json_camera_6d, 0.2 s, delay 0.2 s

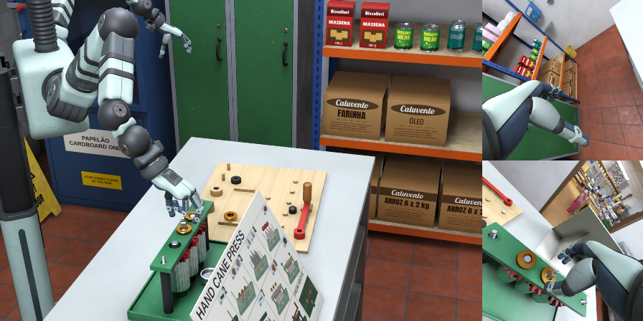R -128 122 1538, 5 88 48, 91 15 -39, 47, tips 12 9 104, 20 69 105, 5 69 105, -8 34 55. L -225 -364 2339, 2 88 47, -93 19 -31, 81, tips 13 10 103, 18 -89 104, 3 -89 105, -11 -90 102. Base. Camera 1013, -3 -88 -47
{"right": {"position": [-0.128, 0.122, 1.538], "rotation": [0.412, -0.454, 0.790, 0.910, 0.153, -0.386], "gripper": 0.047, "thumb": [0.012, 0.009, 0.104], "index": [0.020, 0.069, 0.105], "middle": [0.005, 0.069, 0.105], "ring": [-0.008, 0.034, 0.055]}, "left": {"position": [-0.225, -0.364, 2.339], "rotation": [0.360, 0.429, -0.829, -0.933, 0.188, -0.308], "gripper": 0.081, "thumb": [0.013, 0.010, 0.103], "index": [0.018, -0.089, 0.104], "middle": [0.003, -0.089, 0.105], "ring": [-0.011, -0.090, 0.102]}, "base": [0.000, 0.000, 0.000]}

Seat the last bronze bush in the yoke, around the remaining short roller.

{"right": {"position": [-0.093, 0.077, 1.618], "rotation": [-0.033, -0.477, 0.879, 0.998, -0.057, 0.007], "gripper": 0.049, "thumb": [0.012, 0.008, 0.104], "index": [0.020, 0.070, 0.105], "middle": [0.005, 0.070, 0.106], "ring": [-0.008, 0.034, 0.055]}, "left": {"position": [-0.225, -0.364, 2.340], "rotation": [0.359, 0.427, -0.830, -0.933, 0.187, -0.308], "gripper": 0.081, "thumb": [0.013, 0.010, 0.103], "index": [0.018, -0.089, 0.104], "middle": [0.003, -0.089, 0.105], "ring": [-0.011, -0.090, 0.102]}, "base": [0.000, 0.000, 0.000]}
